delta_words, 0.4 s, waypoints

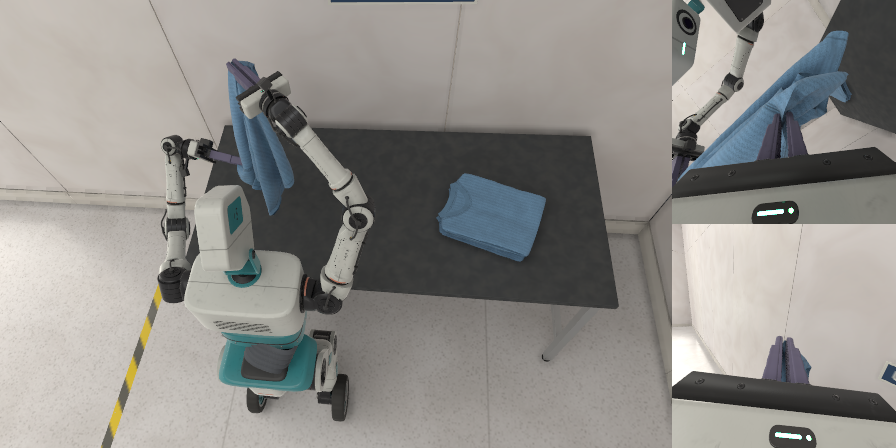R -352 913 1034, -62 0 78, 78 0 62, 7. L -438 1328 1046, 95 5 -31, 9 89 45, 10. Base. Camera 2553, -8 86 51, 100 9 0

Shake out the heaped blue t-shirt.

R right 0 tipaway 0 open 1 L right 0 tipaway 0 close 5 B500500500
